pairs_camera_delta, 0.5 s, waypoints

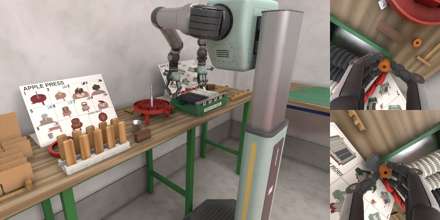R 272 -191 1652, 2 94 34, 31 32 -89, 24, tips 0 -20 145, 23 12 144, 0 22 147, -23 12 145. L 55 -111 1443, 0 94 33, -96 -9 27, 22, tips 0 20 144, 23 -9 144, 0 -20 147, -23 -13 145. Base. Camera 499, -1 -94 -34

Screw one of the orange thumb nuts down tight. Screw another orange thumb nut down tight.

R: position x=+0 y=-1 z=+2 rotation rx=+0.8 ry=+57.1 rz=+20.5 grip=-15 thumb thumb_x=+0 thumb_y=+10 thumb_z=-3 index index_x=+0 index_y=+0 index_z=+0 middle middle_x=+0 middle_y=-10 middle_z=-3 ring ring_x=+0 ring_y=+1 ring_z=+0 | L: position x=-2 y=-1 z=+4 rotation rx=+0.5 ry=+59.5 rz=+21.0 grip=-15 thumb thumb_x=+0 thumb_y=-10 thumb_z=-3 index index_x=+0 index_y=-2 index_z=+1 middle middle_x=+0 middle_y=+10 middle_z=-3 ring ring_x=+0 ring_y=+1 ring_z=+0 | base forward=+0 left=+0 turn_left=+0.0
